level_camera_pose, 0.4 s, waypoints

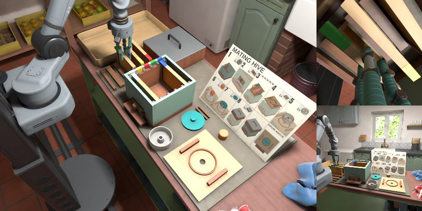R -166 816 978, -1 100 -1, 83 1 56, 28. Camera 942, 0 78 63, 100 0 0
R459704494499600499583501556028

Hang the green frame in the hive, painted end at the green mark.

R463668491500600500582500557000
